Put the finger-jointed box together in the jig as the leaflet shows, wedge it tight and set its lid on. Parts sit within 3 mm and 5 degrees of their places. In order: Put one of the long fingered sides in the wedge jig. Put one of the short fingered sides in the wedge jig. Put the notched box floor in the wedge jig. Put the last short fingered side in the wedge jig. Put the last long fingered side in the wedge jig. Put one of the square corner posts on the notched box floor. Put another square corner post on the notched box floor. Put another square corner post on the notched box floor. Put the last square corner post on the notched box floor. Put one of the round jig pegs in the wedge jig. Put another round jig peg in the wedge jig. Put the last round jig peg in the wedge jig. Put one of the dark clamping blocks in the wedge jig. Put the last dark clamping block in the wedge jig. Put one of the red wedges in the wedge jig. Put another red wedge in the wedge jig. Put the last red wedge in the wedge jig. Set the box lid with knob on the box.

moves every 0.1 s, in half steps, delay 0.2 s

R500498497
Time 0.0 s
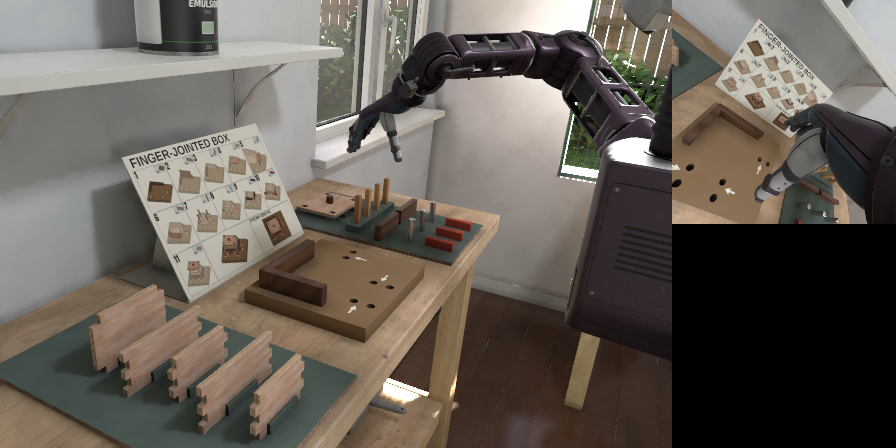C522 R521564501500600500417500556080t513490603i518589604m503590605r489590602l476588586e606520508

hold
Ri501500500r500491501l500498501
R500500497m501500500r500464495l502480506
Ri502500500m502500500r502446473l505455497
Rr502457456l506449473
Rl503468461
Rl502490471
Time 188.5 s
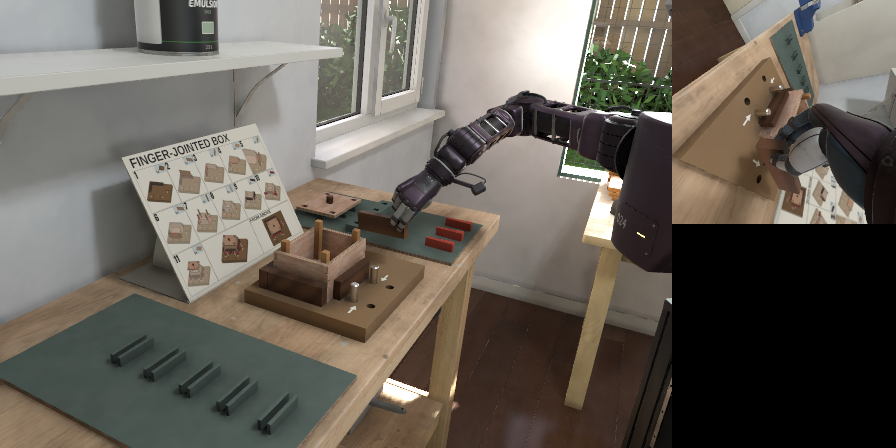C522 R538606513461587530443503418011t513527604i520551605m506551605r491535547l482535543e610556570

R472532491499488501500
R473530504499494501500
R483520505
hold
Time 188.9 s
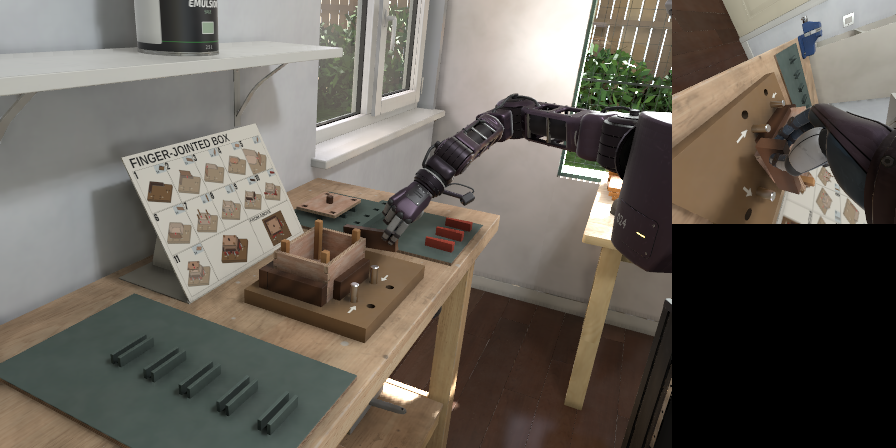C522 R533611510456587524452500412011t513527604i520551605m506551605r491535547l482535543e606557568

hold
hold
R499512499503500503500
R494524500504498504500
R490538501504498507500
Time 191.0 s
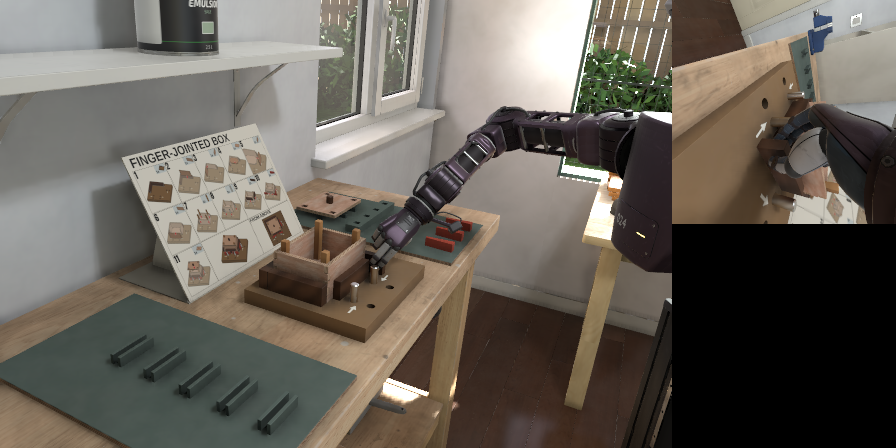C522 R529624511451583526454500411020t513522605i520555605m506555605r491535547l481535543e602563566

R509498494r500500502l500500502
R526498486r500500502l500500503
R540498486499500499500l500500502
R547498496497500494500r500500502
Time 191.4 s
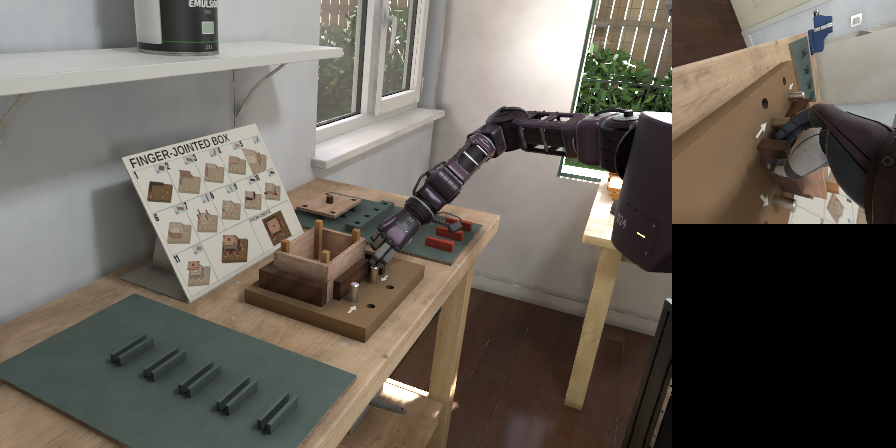C522 R529624510451583526454500411026t513520605i520559605m506559605r492534552l482533547e603564566

R534498512496502493500r500500502l500500501
R514498523497502491500
R493498524497500494500
R476498521l501500501
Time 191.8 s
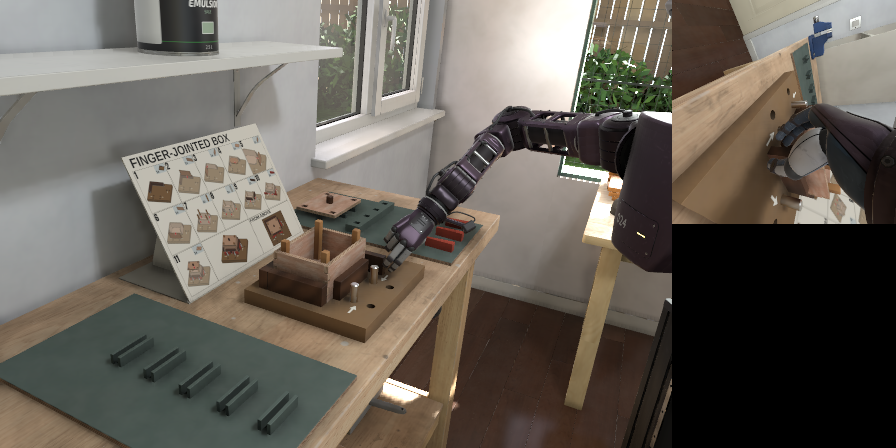C522 R537624511454585524453500412026t513520605i520559605m506559605r492534555l482533549e607563568

R469500517
R467500515e483490494
R473500512
R480498508
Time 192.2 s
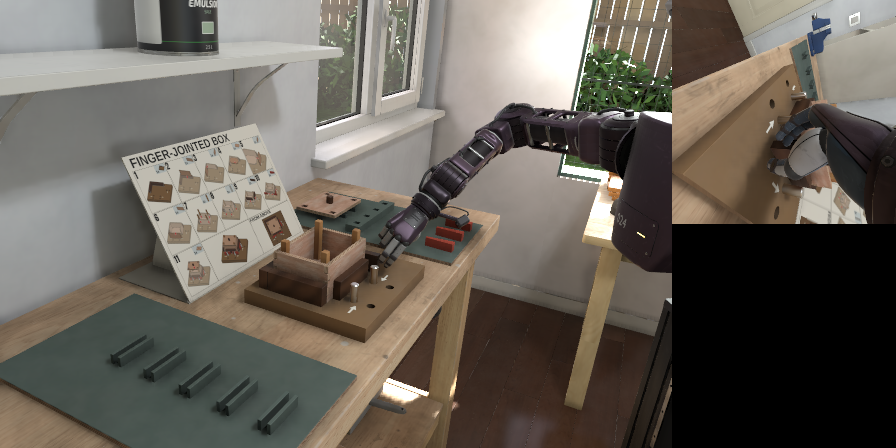C522 R532624515456587523453500412026t513520605i520559605m506559605r492534555l482533550e606561568

R489498505
hold
hold
hold
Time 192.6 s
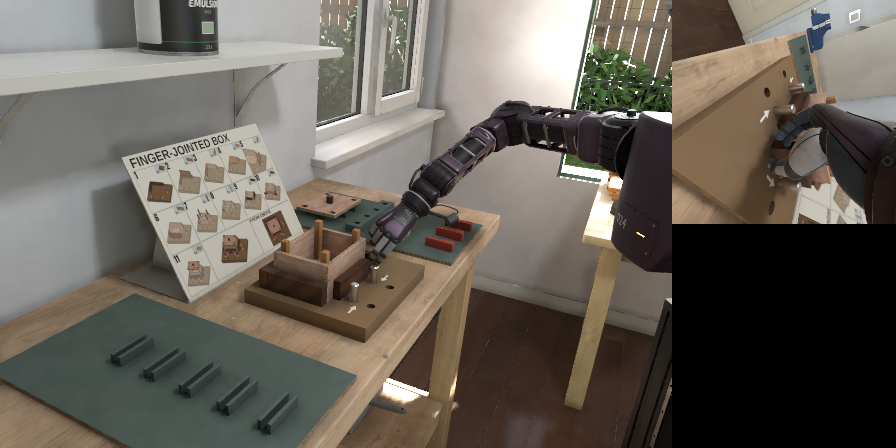C522 R529624517456587523453500412026t513520605i520559605m506559605r492534555l482533550e605560567

R516496493t500496500i500504500m500504500
R531488489
R547470494
R554452506
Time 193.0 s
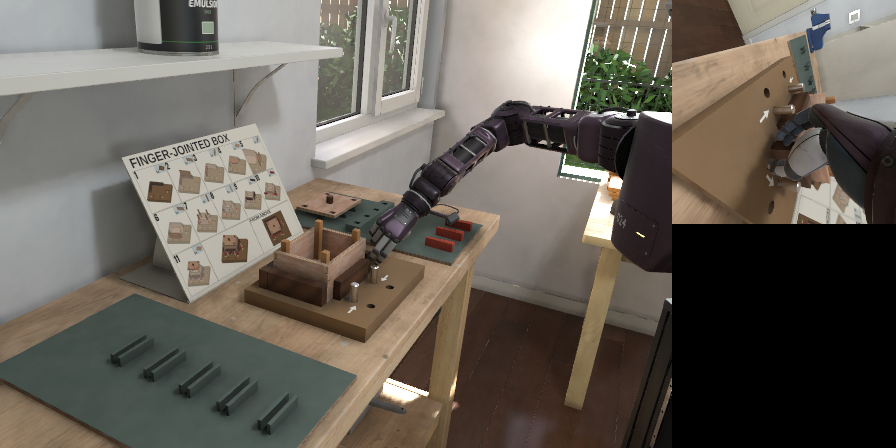C522 R531623516456587523453500412031t513518605i520562605m506562605r492534555l482533550e606560568

R559448526500500497500
R563456545499500496500
R567480563496500493500
R570502575494500491500
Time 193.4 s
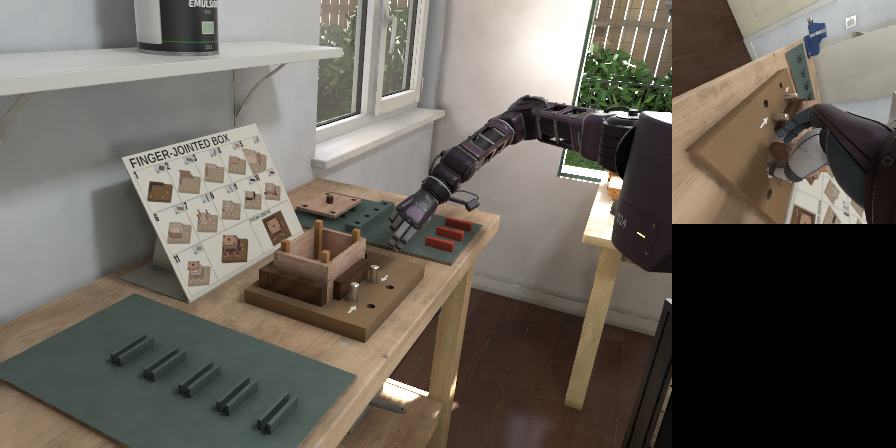C522 R540615519456587523453500412034t513516604i520563605m506563605r492534555l482533550e615558571

R572518580496500490500
R572522580496500490500
R571524582496500490500
R570524580496500490500e581496491
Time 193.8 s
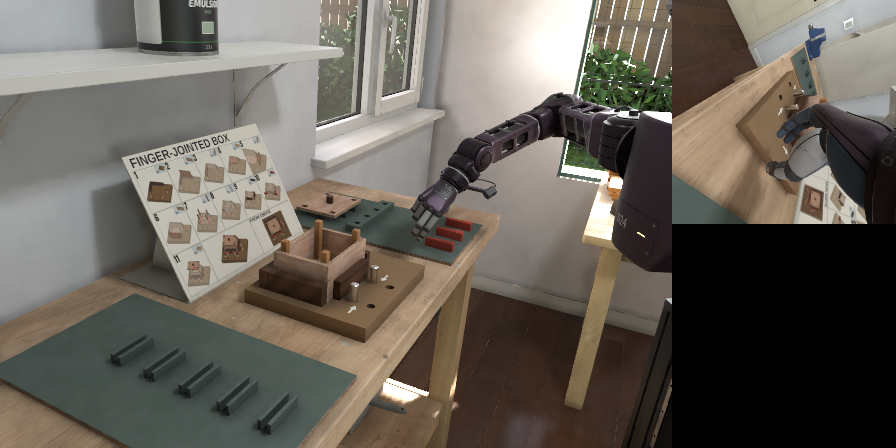C522 R554616534461590521453500412034t513516604i520563605m506563605r492534555l482533550e635556574

R570524580496500490500
R567522575496500490500
R551516559496500493500
R536512540497500494500
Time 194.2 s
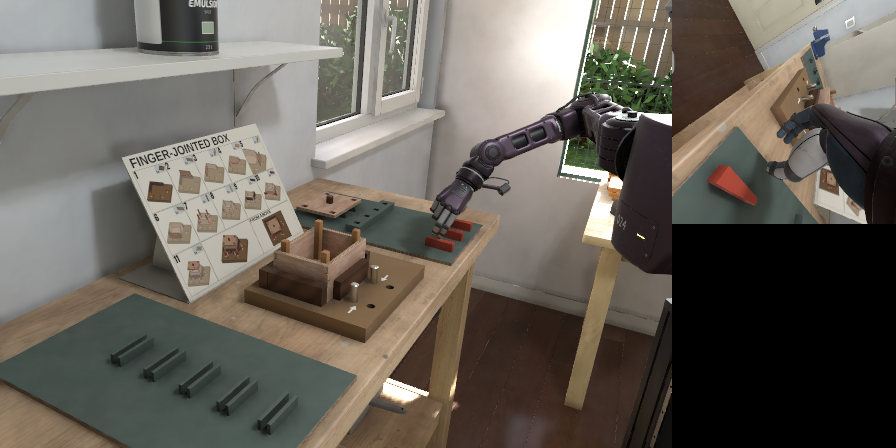C522 R570621551467593517453500412034t513516604i520563605m506563605r492534555l482533550e654554571

R517506520
hold
hold
hold
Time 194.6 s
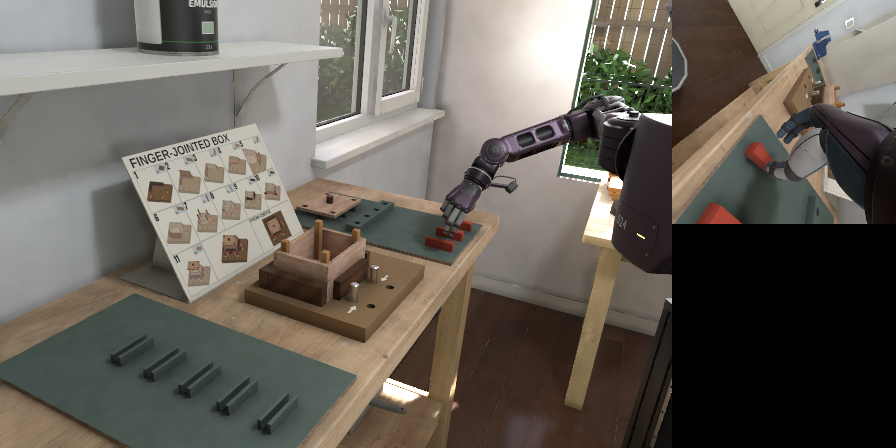C522 R575623557469594516453500412034t513516604i520563605m506563605r492534555l482533550e658555570

hold
hold
R497500497
hold
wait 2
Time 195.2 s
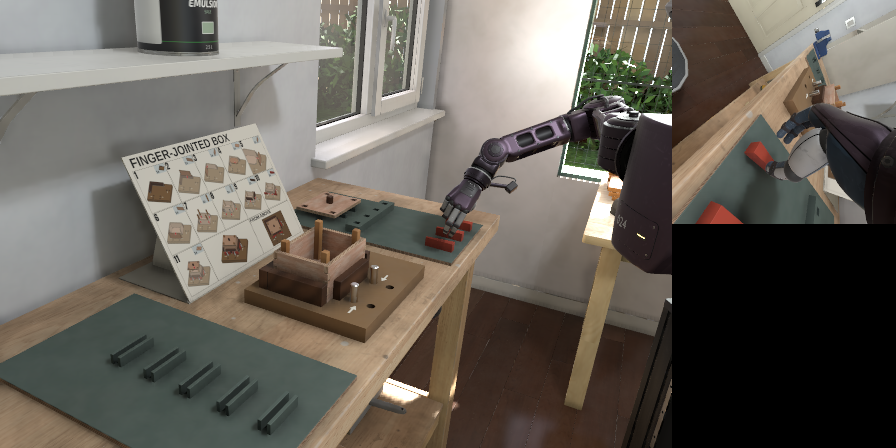C522 R575623557469594516453500412034t513516604i520563605m506563605r492534555l482533550e658555570

R500510497
R499522496
R497536497
R499544499
R499542499
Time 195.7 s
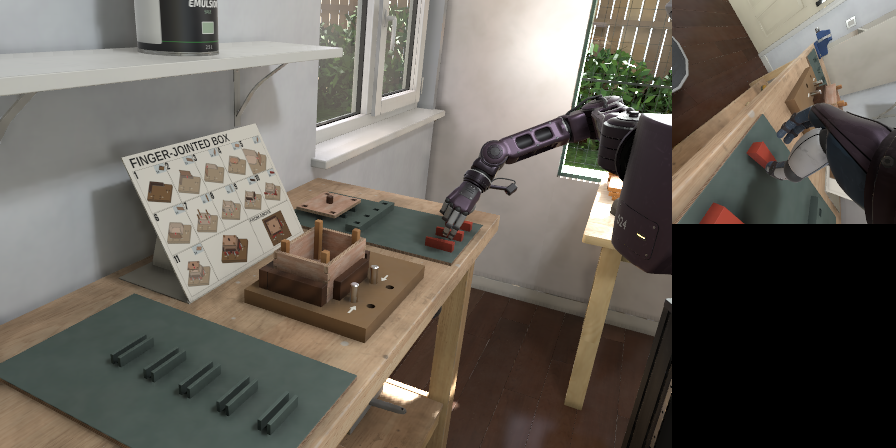C522 R575625557469594516453500412034t513516604i520563605m506563605r492534555l482533550e656556571

R499532499
R499518499
hold
hold
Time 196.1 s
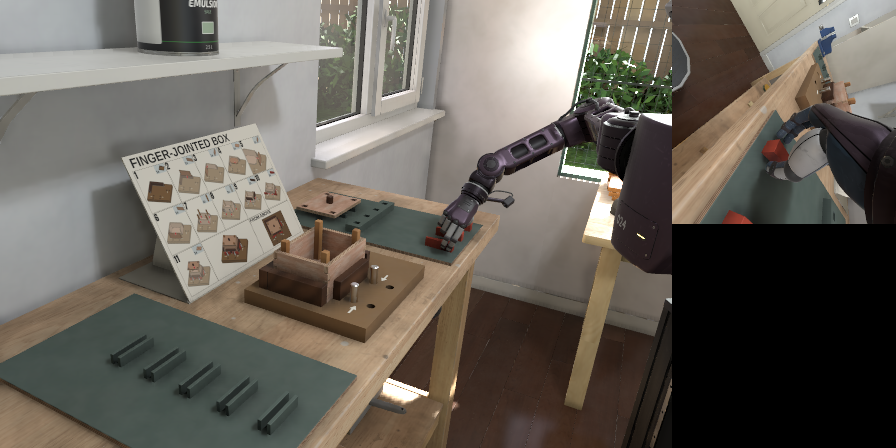C522 R575633557469594516453500412034t513516604i520563605m506563605r492534555l482533550e653557572

hold
Rt500506500i500489500m500489500
hold
Rt500506500i500494500m500494500
Rt500505500i500497500m500497500
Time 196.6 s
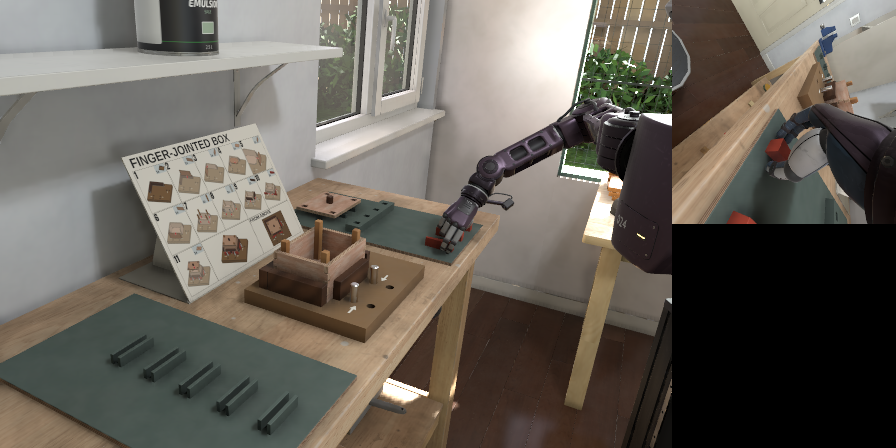C522 R575633557469594516453500412026t513519605i520558606m506558606r492534555l482533550e653557572

Rt500504500
Rt500504500
Rt500503499i499497499m499498499
Rt500504499i499496499m499497499r500500498l500500498
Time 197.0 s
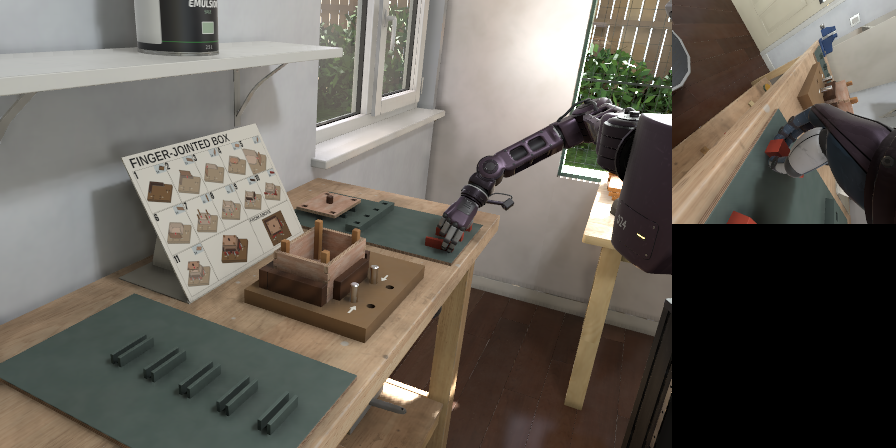C522 R575633557469594516453500412016t513524605i520553606m506553606r492534555l482533550e653557572

R493492498t500506499i499494499m500495499
R483478500t501506499i500495499m500496499r500500497l500500498
R465456501t501507498l500500498
R445432501t501506498i500497499m500498499r500500498
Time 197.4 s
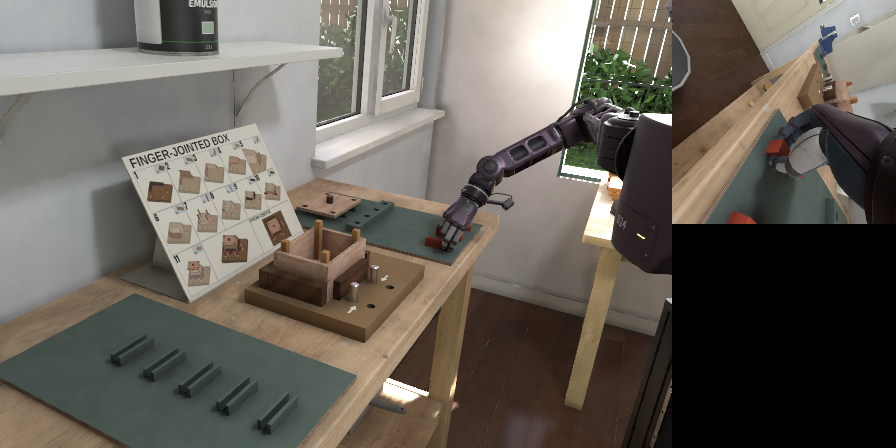C522 R574633557469594516453500412015t512524605i520552606m505551605r492534554l482533549e653557572

R430428485r500501498l500501498
R421442459500498500500t501505499r500501499l500501499
R420466432500496500500t501506499
R425484414500496500500t501507499i499496499m500497499
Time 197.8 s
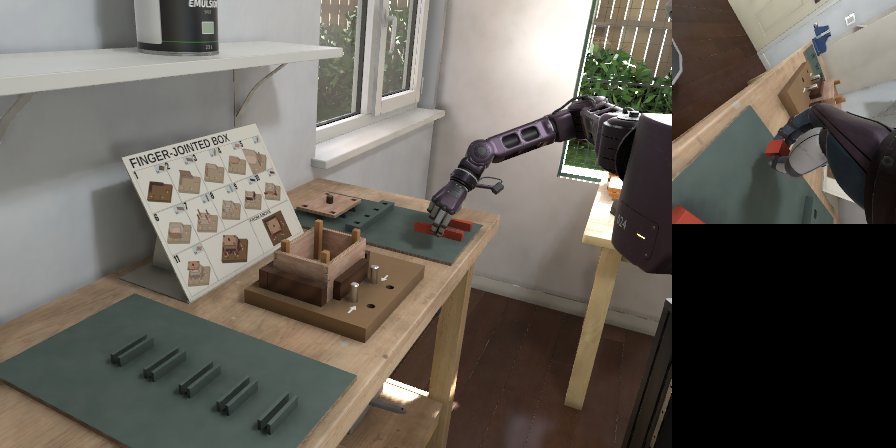C522 R564621556470594516453500412014t512524604i520551606m506551606r492534551l482534546e645555573

R428494406500496500500r500500499
R428496400500496500500
R429496401500496500500t501505499i500497499m499498499e398502490
R429496399499494501500e394496483
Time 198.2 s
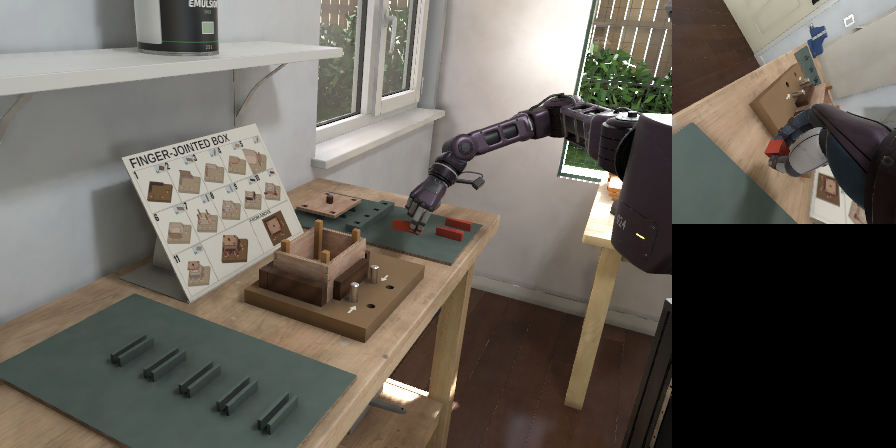C522 R549618540470594515456500410014t513524605i520551606m506551606r492535551l482534546e628557573

R435502410t500504499r500500501
R442514423501496501500t500503499i499498499m500499499r500500502l501499501
R454524447
R469532471m500499500r500500502l500499502
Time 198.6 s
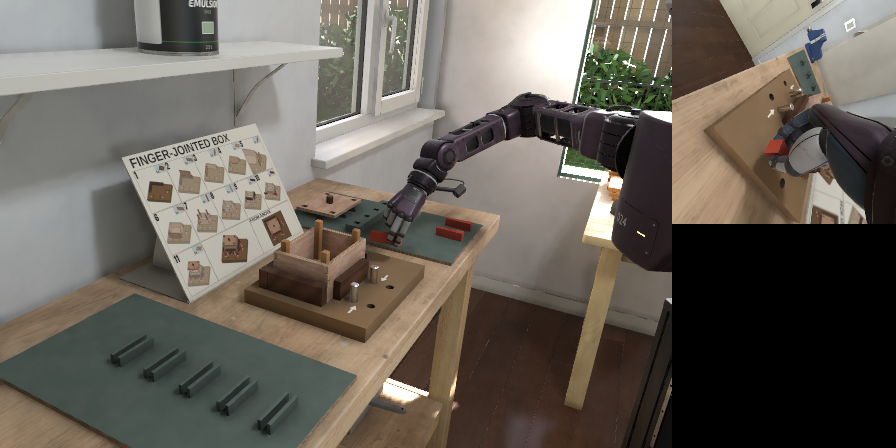C522 R535618522469594514459500409015t513524605i521551606m505551605r492534551l482534546e609556569

R485528490t501508498i500496499m500497499r500500501l500500501
R496516496t501509498r500500499l500501499
Rt501509498i499495499m500496499r500500498
Rr500500498l500500498
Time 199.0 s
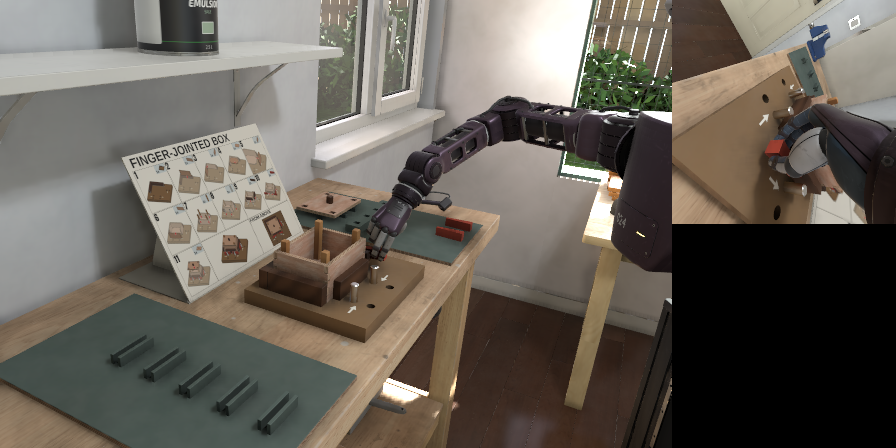C522 R529623517469594514459500409015t513524605i520552605m505551605r492534553l482533548e603558567

Rr500500498l500500498
Rt500507498
Rt500506499i500496499m500497499r500501499
Rt500505499m500498499
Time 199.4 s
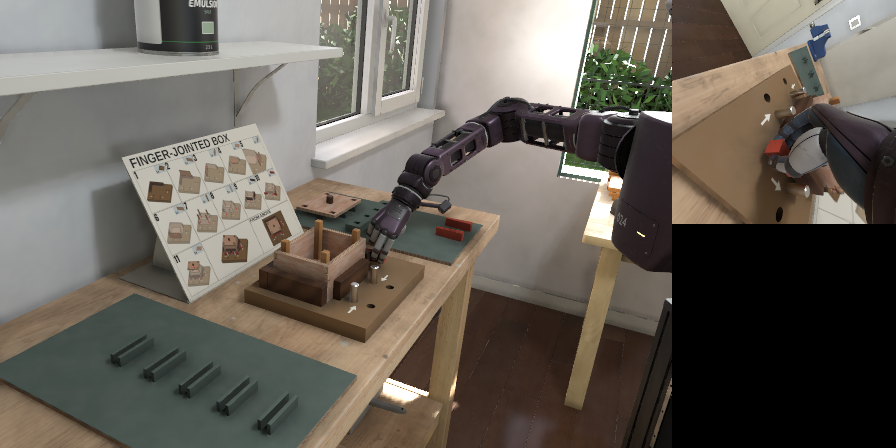C522 R529624517469594514459500409014t513525604i520551606m505551606r492534550l482534545e602558566

R501498499i500497499r500500501l500500501
Rt501504499i499498499m500499499
Rr500499502l501500502
Rt501503499
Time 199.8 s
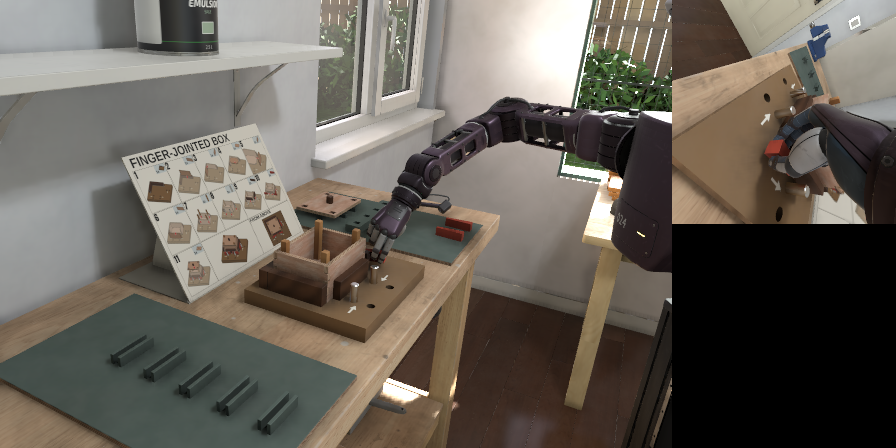C522 R529624517469594514459500409014t512524605i520551606m505551606r492535550l482534545e602558566

Rt501506498i500497499m500498499
Rt501509498i500495499m500496499r500501500
R500504497501500504500r500501498l500500499
R497508494501500507500i499495499l500500498
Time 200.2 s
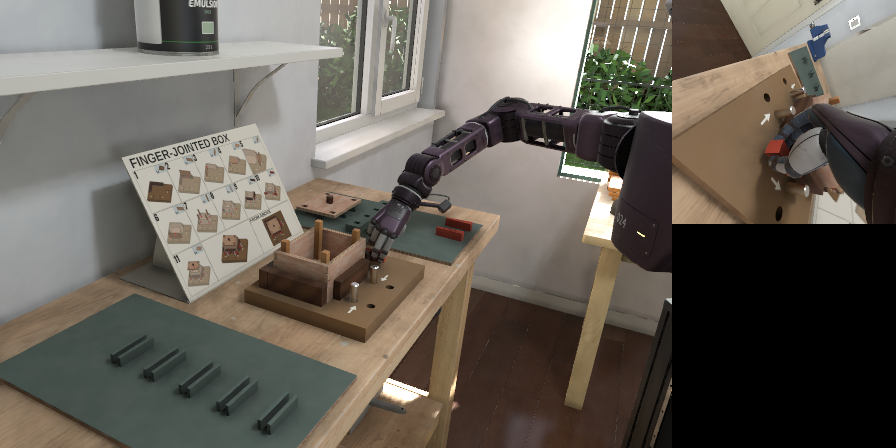C522 R529624517469594514459500409015t513524604i520551605m505551605r492534552l483534547e602558567

R496514493503502509500r499500498
R494518491501502507500t500507499i499496499
R496518493t500506499m500498499
R499512496500500503500t500505499i499497499r500500501l500500501
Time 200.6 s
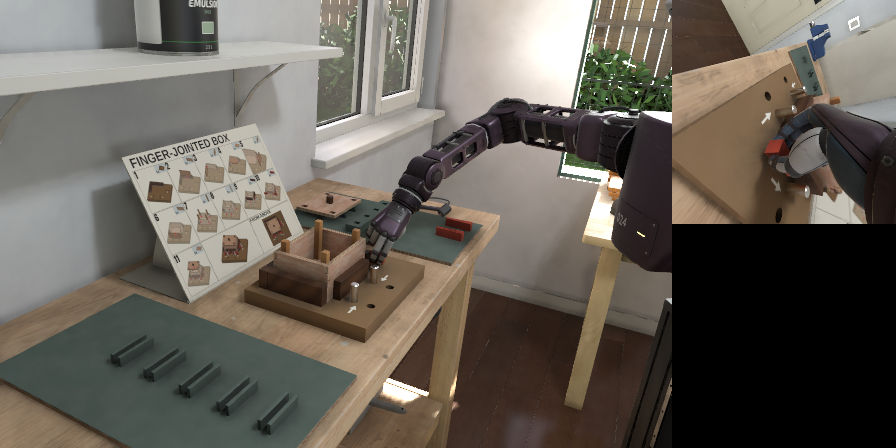C522 R529625517466593515459500409014t513524604i520551606m506551606r492535550l482534545e602559566

Rt501504499m500499499
Ri500498499r500500502l500500502
Rt501503499r500500502
Rr500500502l500499502
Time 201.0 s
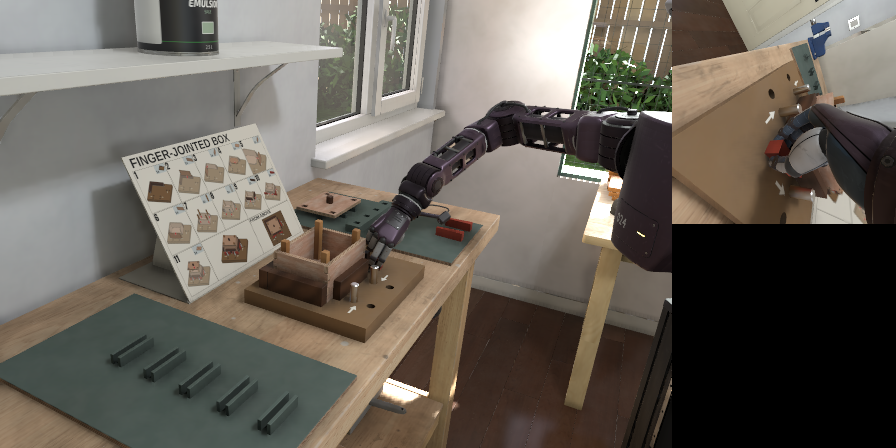C522 R528628516463592515458499409015t512524605i520551606m506551605r491535551l482534546e601560566

Rt501506499
Rt500503500i500499500l501500500
Rt500500501i499500500m500500501r500500499l500501499
Rt500498500i500502500m500502500
Rt500496500i500505500m500505500
Rt500495499i500508500m500507499r500500501l500500501
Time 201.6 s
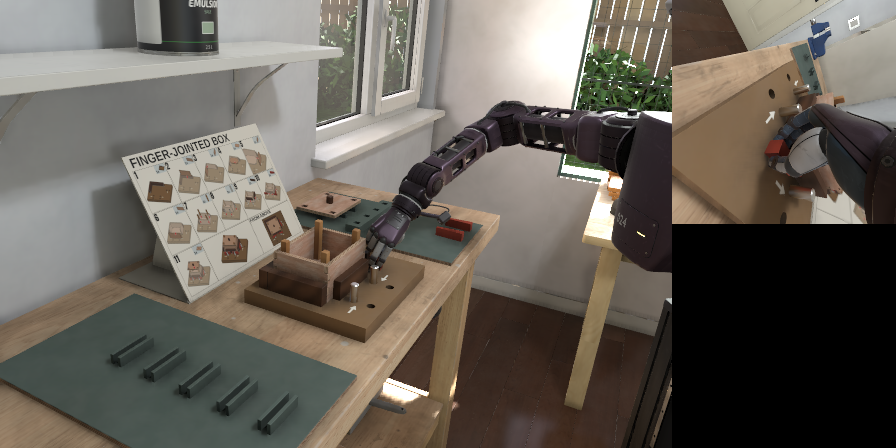C522 R528628516464592515458499409016t512523605i520552605m506552606r492535552l482534547e601560566

Rt500497499i500508500r500500502l501499502
Rt500500499i500507500l501499502
Rt500501500r500500502l501499502
R504500496501496499500
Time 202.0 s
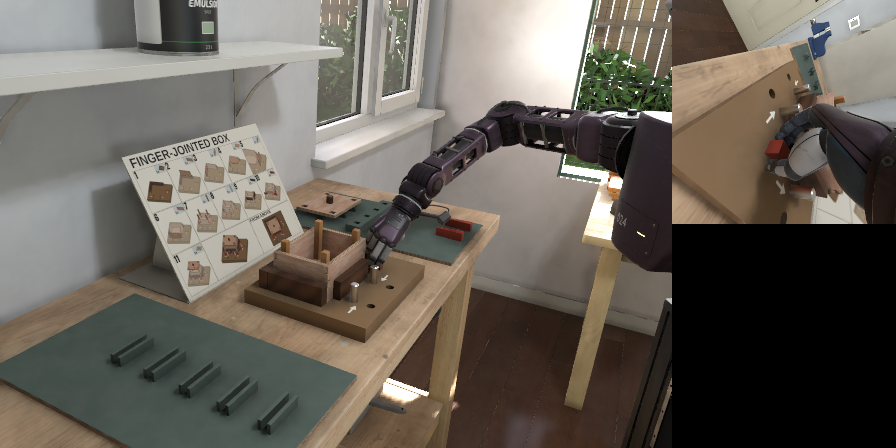C522 R528628516464592515458499409026t512519605i520558605m506558605r492534552l482534548e601560566

R513498493504492496500r500500501l500500501
R524498488504484493500i501500500r500499501
R533496482506476489500i500499500
R531496486504468493500i500498500
